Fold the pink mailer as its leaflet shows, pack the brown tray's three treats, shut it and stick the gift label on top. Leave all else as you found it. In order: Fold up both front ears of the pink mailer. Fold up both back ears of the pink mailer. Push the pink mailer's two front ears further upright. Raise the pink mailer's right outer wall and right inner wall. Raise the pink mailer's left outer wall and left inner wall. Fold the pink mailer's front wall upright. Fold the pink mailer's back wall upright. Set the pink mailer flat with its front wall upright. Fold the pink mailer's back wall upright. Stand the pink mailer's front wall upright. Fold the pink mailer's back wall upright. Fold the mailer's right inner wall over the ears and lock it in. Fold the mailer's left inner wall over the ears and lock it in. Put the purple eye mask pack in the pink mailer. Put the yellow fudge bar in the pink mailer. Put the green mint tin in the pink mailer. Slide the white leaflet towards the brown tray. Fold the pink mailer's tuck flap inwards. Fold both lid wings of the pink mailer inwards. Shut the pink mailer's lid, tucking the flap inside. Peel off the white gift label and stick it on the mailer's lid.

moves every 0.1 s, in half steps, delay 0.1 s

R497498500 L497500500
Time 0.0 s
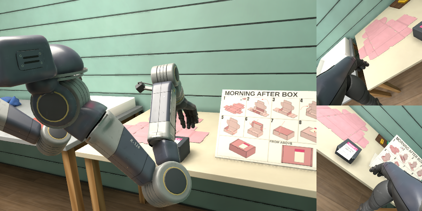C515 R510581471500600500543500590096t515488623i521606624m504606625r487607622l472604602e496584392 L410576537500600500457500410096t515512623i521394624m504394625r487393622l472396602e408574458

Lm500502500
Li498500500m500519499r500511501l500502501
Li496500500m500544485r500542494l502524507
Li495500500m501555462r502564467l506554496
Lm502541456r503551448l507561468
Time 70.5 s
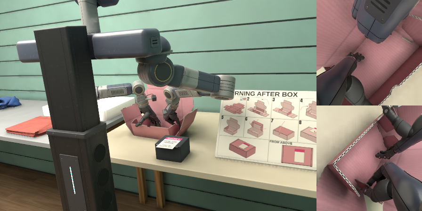C515 R515621600552582522427530561000t518537625i517549625m507545563r490542556l478542551e559557518 L474625604472592472435460435096t515537606i521370607m504367607r488369604l469375584e393570598

hold
Lm499504502
L500518507510492493500
L501506512520486483500
L502496516526480478500m501500500
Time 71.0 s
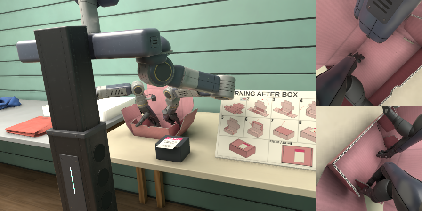C515 R515621600552582522427530561000t517537625i517549625m507545563r490542556l478542551e559557518 L474624605477594476437467430096t515537606i521370607m503372609r488369604l469375584e391571597

L500494517528478477500m501498499
L497494517527476480500t500491506
L495494516527474483500e476520481
L493494515527472483500e481520481
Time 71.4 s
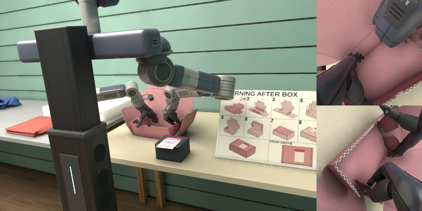C515 R515621600552582522427530561000t517537625i517549625m507545563r490542556l478542551e559557518 L474620608493599491447489416096t514536606i521370607m504370608r488369604l469375584e385574594

L493494515528472484500t501491506
L492494513528472487500
L492492513526472488500t502491506
L488496511518470491500t502493504
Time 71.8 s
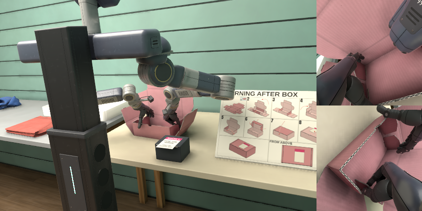C515 R515621600552582522427530561000t518537625i517548625m507545563r490542556l478542551e559557518 L473618611502600507463507407096t514534608i521370607m504370608r488369604l469375584e384578591

L486504508508470497500t502495503
L492512506496478501500t502497502
L498520504488490504500t501499501
L500518503490496503500t501500501
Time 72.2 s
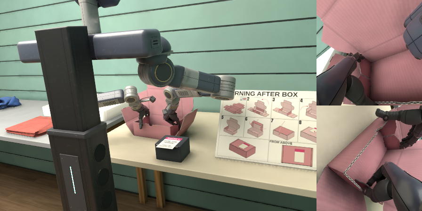C515 R515621600552582522427530561000t518537625i517549625m507545563r490542556l478542551e559557518 L470618612502600508480509402096t515531610i521370607m504369606r488369604l469375584e386582588

L500516503492498503500t501501500
Lt501501499m500502503
Lt501501499m500502504
R502502503500500500500 Lt502501499m500503505
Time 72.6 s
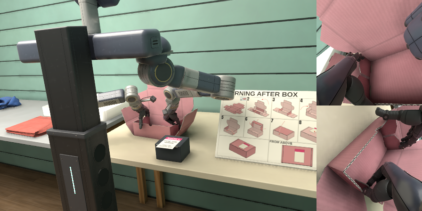C515 R515621600552582522426530561000t518537625i517548625m507545563r490542556l478542551e559557518 L470618612501600508480508402096t515534608i521370607m504368605r488369604l469375584e387582588

Lt502501499
hold
Lm499507506
Lt502500501
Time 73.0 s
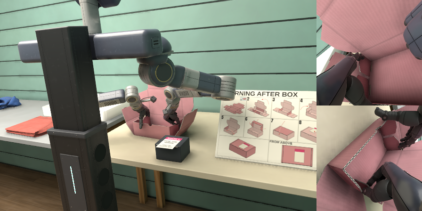C515 R515621601552582523426529561000t518537625i517549625m507545563r490542556l478542551e559558517 L471618613501600509480509402096t514536606i521370607m505365605r488369604l469375584e387582588

R500500500500500500500 Lm499508507
L497514500t503500501m499509507
Lt503500500m499510507
Lm499511507
Rt499524490i504479490r500501499 Lm499512507
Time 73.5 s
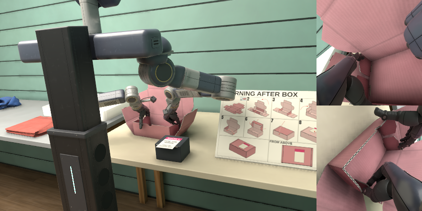C515 R515621601552582523426529561000t518537625i517549625m507545563r490542556l478542551e559558517 L471618613502600510480510403096t515536606i521370607m504366606r488369604l469375584e386582588

Rt500511496i502490496 Lm499512507
Rt500499500i500501500r500499500 Lm499513507
Rt500498500i500502500r500499500 Lm498514508
Rt500498500i499503500
Rt500497500i499503500 Lm498515508
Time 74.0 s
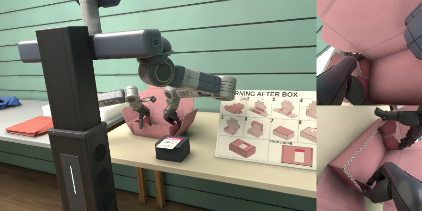C515 R515621600552582523426529561000t518534625i517551625m507545563r490542556l478542551e559558517 L471618613502600510479510403096t516537606i521370607m504367607r488369604l469375584e386582588

Rt499492499i498512500m500498503r500500503l500499501 Lt501500500
Rt498493499i499513500m500498504r500499503l500498505 Lm499516508
Rt498497499m500499507r500499507l500499504
Rt498500500i499505500m500500504l500499503 Lm499517508
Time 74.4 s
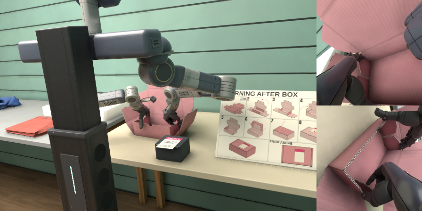C515 R515621600552582523426529561011t517527624i516563625m507543567r490541560l478540554e559558517 L471618613502600510479510403096t516537606i521370607m504367607r488369604l469375584e386582588

Rr500500503l501499505
R502480499496502498500m500500502r500500502l501499504 Lt500499500m499518509
R506454498t499498500i500502500r500500502 L496514495488498501500
R503432498497500500500t499490500i500511500m500500502r500500502l500500501 Lm499518509
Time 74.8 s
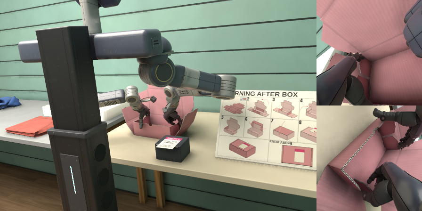C515 R516618600553582521427531561012t515528624i515565625m507543570r490541564l479539559e559557518 L471618613502600510479510403096t516537606i521370607m504367607r488369604l469375584e386582588

R498420494t500482500i500518500m499500502r500500502 Lt500499501m499519509
R485412486500502503500t500476500i500524500m499500502e510450507
R472408476501504504500t500473500i500526500m500500503
R465406469501504504500t500480499i500519499 Lt500499501m499520509
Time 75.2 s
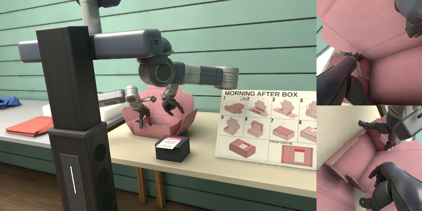C515 R514600598552583521427530561043t515507625i515587626m506543572r490541566l478539559e562548518 L471618613502600510480510403096t515537606i521370607m504368607r488369604l469375584e386582588

R464406467501504504500t500485498i500513498
R462406468501504504500 Lm499521509
R461408467501504504500e499450513
R462408466501504504500e498446514 Le500502497
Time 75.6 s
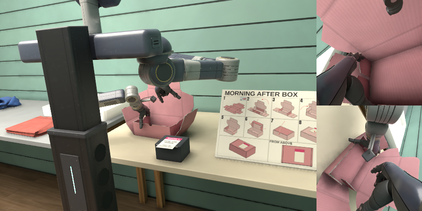C515 R506580591549585520428527564071t515488623i515605624m507543574r490541566l478539559e562539520 L471618613502600510480510403096t515536606i521370607m504368607r488369604l469375584e386582588

R464408464500504507500e495450514 Lm499521509e500508500
R469410461500506510500e498458504
R477408455502510513500 Lm499520509
R490418445504514519500
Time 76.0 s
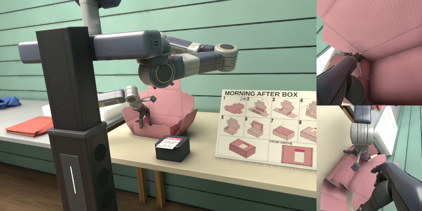C515 R499560582544588519429521567072t515488623i515605624m507543574r490541566l478539559e562528522 L471618613502599510480510403096t515536606i521370607m504370608r488369604l469375584e386582589

R503432440506516525500
R517450438507520530500 Lt499499500
R527464438508520531500
R533476444508520531500e522550415
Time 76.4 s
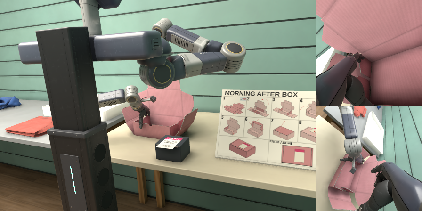C515 R500545567527594520436501577072t515488623i515605624m507543574r490541566l478539559e567530508 L471618613502599510480510403096t515537605i521370607m504370608r488369604l469375584e387582589

R535484447507520530500e516558411 Lm499518508
R539496449507520530500e506576406 Lm500518508
R546510451507520530500e493598399 Lt501498502
R553532461506518528500
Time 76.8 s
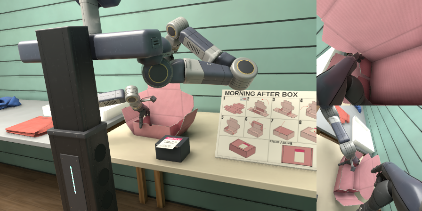C515 R509544556508597524451483585072t515488623i515605624m507543574r490541566l478539559e568547487 L471618613502599510480510403096t514537605i521370607m504370608r488369604l469375584e386582589

R561556472505516526500
R561574488504514519500 Lm500517508
R556586501503508510500
R551590512502504506500
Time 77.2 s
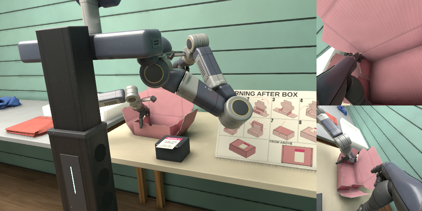C515 R522560553495596527462473589072t515488623i515605624m507543574r490541566l478539559e552576471 L471618613502599510480510403096t515536606i521370607m504370608r488369604l469375584e386582588

R549592516501504504500e413580472
R549592513501506504500e417564479
R549590513501504504500e421556491
R551590515501504504500e430544499 Lm500516508
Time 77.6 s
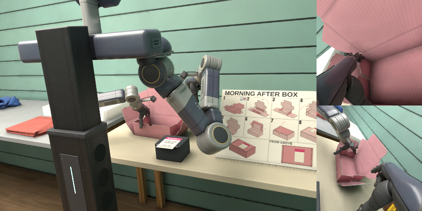C515 R533580556491596528466470589072t515488623i515605624m507543574r490541566l478539559e533592467 L471618613502599510480510403096t515536606i521370607m504370608r488369604l469375584e386582589

R551588515501504504500e440534502 Lt501498502
R534562510e462520503
R512526503e486508501 Lt501498501m500516507
hold
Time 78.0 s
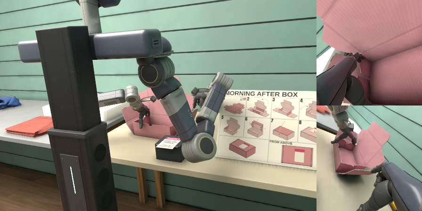C515 R540593558489595529469469590072t515488623i515605624m507543574r490541566l478539559e525597467 L471618613502599510480510403096t515536607i521370607m504370608r488369604l469375584e386581588

hold
L496518495
Lt502498502
R498498501
R498496501
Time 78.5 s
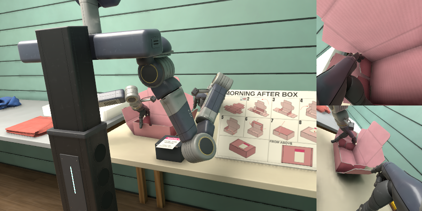C515 R540593558490595529469469590072t515488623i515605624m507543574r490541566l478539559e525597467 L471618613502599510480510403096t515536606i521370607m504370608r488369604l469375584e386582588

R498496501
hold
Lt501499501m500515507
hold
Ri501500500
Ri502500500m499501506r500499502
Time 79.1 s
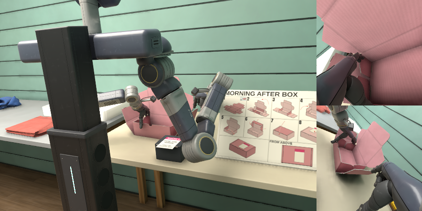C515 R540592558490595529469469590072t515488623i515605624m507543574r490541566l478539559e525597467 L471618613502599510480510403096t515536606i521370607m504370608r488369604l469375584e386582588

Ri503501500m498508526r500496515l501498509
Ri505502499m498533545r498515544l500504531 Lt500499501
Rm498555542r497553553l496531547
Rm498550523r498568537l491561535
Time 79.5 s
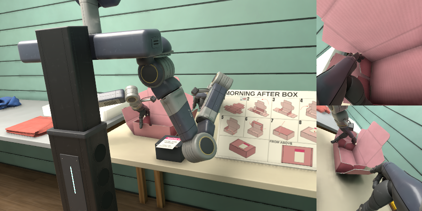C515 R540592558490595529469469590085t515487623i520603625m503572620r488554611l478543592e525597467 L471618613502599510480510403096t515536607i521370607m504370608r488369604l469375584e386582588

Rm501530506l491557513
Ri501504499m501515500r500521499l499534496 Lt501499500m501514507
Rm501507500r500507498l501512495
R497506502t500506502i500496500m500493500r500496499l502495502
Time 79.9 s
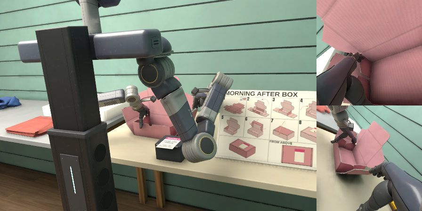C515 R540592558490595529469469590096t515488623i521604625m504605625r487605622l471600605e525597467 L471618613502599510480510403096t515537606i521370607m504370608r488369604l469375584e386582588

R496530508t500512502i500488501m500488500r500490499
R492550513t500511501m500489500r500489500l500495502 Lm500514507
R483550520501502502500t500511500i500494499r500490500l500497501e442528525
R473538525503502500500t500502500i500501499m500495500r500495500e434530539
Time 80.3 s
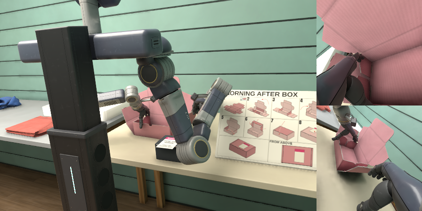C515 R538601560490595530469469590077t515500625i521592626m504593626r488594622l473591609e517601470 L471618613502599510480510403096t515537605i521370607m504370608r488369604l469375584e386582588

R460522530503500500500t500504500i500498500r500496500e434526546
R449506532506496501500t500504500i500499500m500499500e453518534 Lt500498502
R446492537507488502500t501516500i500493500m500498500e493504515
R448486541507482502500t501528498i500487500m500494499
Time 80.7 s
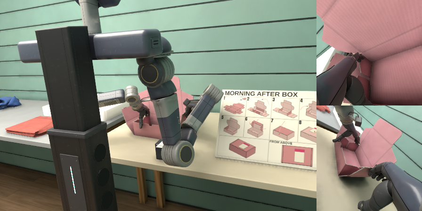C515 R530604566488594532468465588071t515505625i521590626m504590626r488590622l473589609e507604477 L471618613502599510480510403096t515537606i521370607m504370608r488369604l469375584e386582588

R448488543507474502500t500497500i501502500m500499500
R444496546508468504500i501508499 Lt502498501
R446504545509466506500i501511499m501505500 Lt503498501m503511505
R457508539509468506500t500493499i500503499m500502500 Lt501500500m500492496
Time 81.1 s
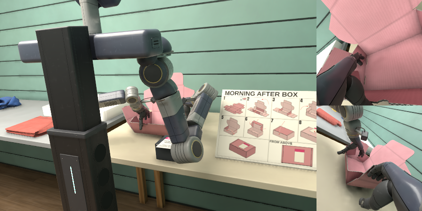C515 R519602576479592534452460578066t515508625i521588626m504588625r488590622l473589609e516603478 L471620613501600506480506402096t515535607i521370607m504383615r488369604l469375584e386582588

R464514532509468506500 Lt500501499m500488494
R470520530508468507500 Lt499502499m500489495
R476524528506466505500
R480526527505468504500 Lm500498499
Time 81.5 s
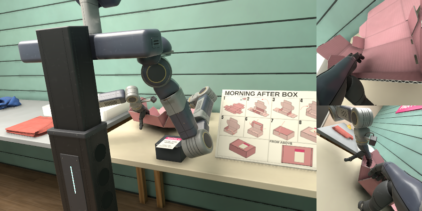C515 R510606584465588532435453559071t515504624i521590625m504590625r488590622l473589609e529598485 L470620613501600505480505402096t515536606i521370607m504370609r488369604l469375584e386582588

R485530523501472502500
R486532518498478497500t500502500i500498500m500498500r500499500l500501500
R487534509492490486500e527484523
R489530505489498481500r500499500 Lt501500500
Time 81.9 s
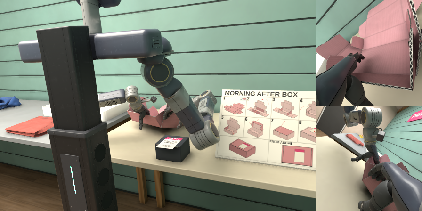C515 R507613588463590524425456549068t515505624i521588625m504588625r488589622l473589609e535594492 L471620613501600505480505402096t515536606i521370607m504370609r488369604l469375584e386582588

R494516502493500488500
hold
hold
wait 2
R498500497
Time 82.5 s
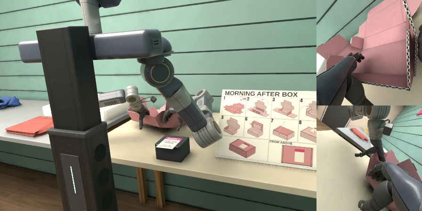C515 R507615589468592521422462550067t515506624i521588625m504588625r488588622l473590609e537594493 L470620613501600505480505402096t516536606i521370607m504370609r488369604l469375584e386582588

R496502495
Rr499500500
R500500497499500498500 Lt499500499
hold
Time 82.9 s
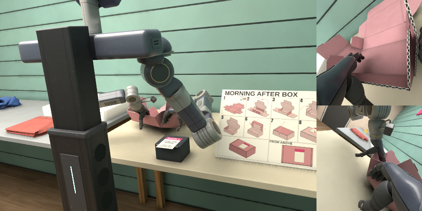C515 R506616588468592521423462550067t515506624i521588625m504588625r487588622l473590609e536594493 L470620613501600505480505402096t516536606i521370607m504370609r488369604l469375584e386582588

Rr500501500
hold
R506492488499504498500 L496500501495506504500
R521484472495512494500 L491500502485516506500
R529476461492518489500r501500500 L488498504479522508500t500500501
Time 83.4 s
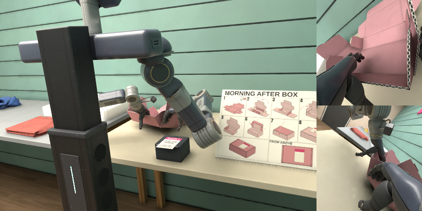C515 R507615587469593521423463552067t515506624i521588625m504588625r487588622l473590609e536594492 L470620613500600503478503402096t515536605i521370607m504370609r488369604l469375584e386582588

R529470459489518488500 L489498505480524510500
R526464461487516485500r500499500 L492498506480524510500
R521458465483514480500 L492498506480524510500
R512452469481510477500 L492500506480526510500
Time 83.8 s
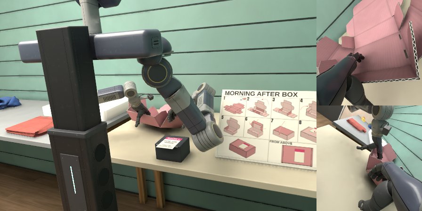C515 R515608578483597515428477565067t515506624i521588625m504588625r488588622l473590609e538593485 L468620613491599486460484410096t515536606i521370607m504370609r488369604l469375584e383577592

R504444472479508475500 L492500503481526511500
R487434482482508476500e562446537 L492500506481526511500t501500500e508472521
R467426492488506477500e559438553 L492502506482526513500
R453420500493502478500e550434572 L492500506484526512500
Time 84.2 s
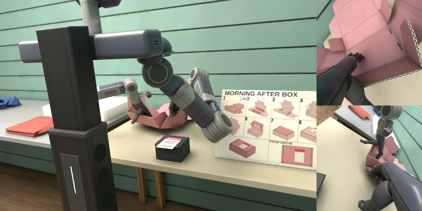C515 R516597573499600503430497571067t515506624i521588625m504588625r487588622l473590609e547585489 L466620614480595476447469421096t515536606i521370607m504370608r488369604l469375584e384573595

R447420502497500480500e540432585 L494500505484526512500
R458442501498500487500 L495502506485526511500
R480474500498502494500 L495502506485528511500
L495502506487528512500
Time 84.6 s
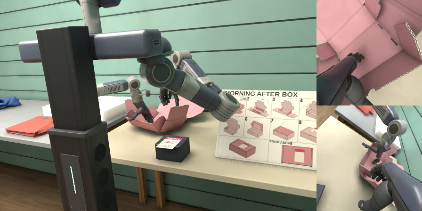C515 R506581573515599500431510572067t515506624i521588625m504588625r487588622l473590609e556571506 L464621616465589470435454440096t515536606i521370607m504370608r488369604l469375584e389568599

L495502504487528512500
L497500502492520509500
hold
L497500500
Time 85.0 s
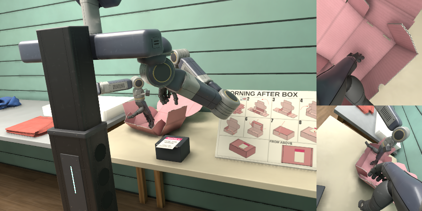C515 R506581573515599499432511572067t515506624i521588625m504588625r487588622l473590609e556571506 L463621617453583470430444455096t515536606i521370607m504370608r488369604l469375584e393565601

L499500498500500500500
hold
hold
Ri500501500m500498500
Rt500495501i499506501m500484495r500492499l500498501
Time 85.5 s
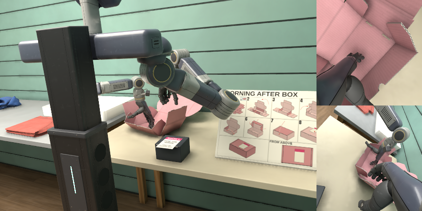C515 R506581573515599499432511572067t515506624i521588625m504588625r487588622l473590609e556571506 L463621617453583470430444456096t515536606i521370607m504370609r488369604l469375584e393565601

Rt500489500i497512500m501464477r501468487l502478501
Rt500485499i495514499m502461460r502457467l506455486
Rt500487498i496510498m502474457r502464454l507453461
Ri497506499r501484459l502474453
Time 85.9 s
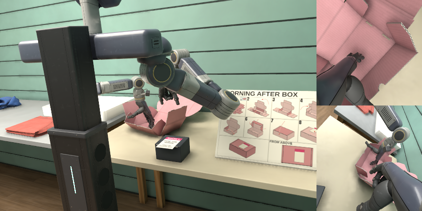C515 R506581573515599499432511572068t515491624i516603624m506545587r489544590l478544595e556571506 L463621617453583470430444456096t515536606i521370607m504370609r488369604l469375584e393565601

Rr501496477l500495466
Rm500500496l500502486
hold
Rr500500499l501500498
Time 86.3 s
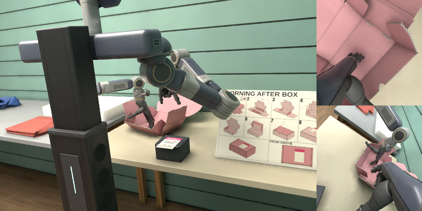C515 R506581573515599499432511572072t515488623i515606624m506544574r490540567l479539561e556571506 L463621617453583470430444456096t515536606i521370607m504370608r488369604l469375584e393565601

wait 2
R484514529486498505500t500504501i500496501 L488496494500494500500
R468530558474498512500t500515502i500484502 L477494489500490500500
R461536571468500514500t500517501i500483501 L473496490500488500500
R461536568468500514500t500513500i500486500 L473500487500486500500
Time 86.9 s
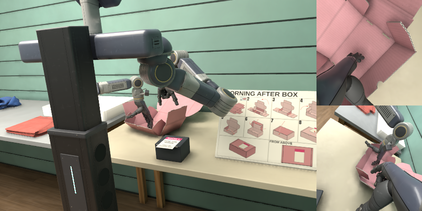C515 R502585581509599487430516570058t515497625i515595625m506544574r490540566l479539560e553568518 L460620616454583468432444452096t515536606i521370607m504370608r488369604l469375584e389566600

R463538567471498514500t500510500i500488500 L475500486500486500500
R466544562472500513500t500514500i500486500 L477500485500486500500
R474562549477500509500t500515500i500487500 L477500485500486500500e477502492
R482574533485500506500i500495500 L478500487500488500500
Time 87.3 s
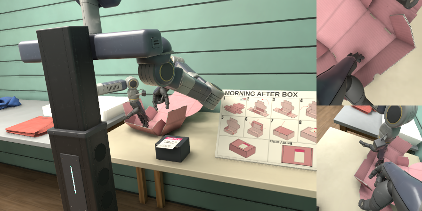C515 R495593593501594466428524565037t515510625i515580625m506544574r490540566l479539560e546566531 L456620613458583464437444446096t515536606i521370607m504370608r488369604l469375584e385568598

R491552514t500502500i500496500 L485500493
R497518502t500501500 L495500496500498500500
R502500499i500498500
R503498498500500500500t501508499i501492499m500500498r500501498l500500498
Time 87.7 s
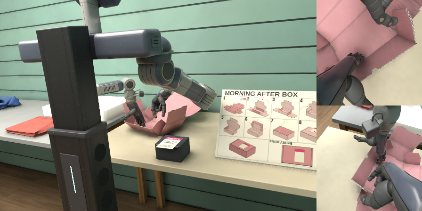C515 R492604598498591459427527563024t515519624i515573625m506544574r490540566l479539560e541568534 L452621612460583461440444443096t515536606i521370607m504370608r488369604l469375584e381569597

Rt500502500i500499500m500500501r500501500l501500500
Rt501509498i501492498m500500499r500500499l500500499
Rt499500500i499501500m500500501r500500501l500500501
Rt500507499i500493499m500500499r500500499l500500499
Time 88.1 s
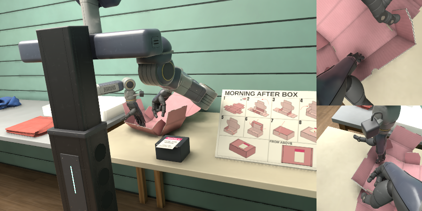C515 R492604598498591459427527563017t516524624i516568625m506544574r490540566l479539559e541568534 L453621612460583461440444443096t515536606i521370607m504370608r488369604l469375584e381569597

Rt500513497i501487497m500500497r500500497l500500498
R499502498t500502500i500499500m500500501r500500501l501500500
R499518498t499493502i499507502l500500501
R500536497r500500502e498510494
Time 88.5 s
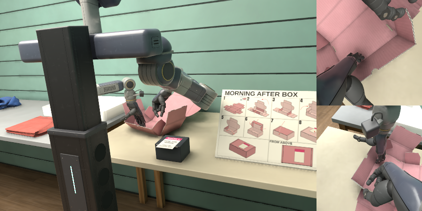C515 R492604598498591459427527563002t516534622i516558623m506544572r490540564l479539558e541568534 L453621612460583461440444443096t515536606i521370607m504370608r488369604l469375584e381569597

R499544496t500494501l500500501e498514491
R500542497i500502500e495514494
R500526497
hold
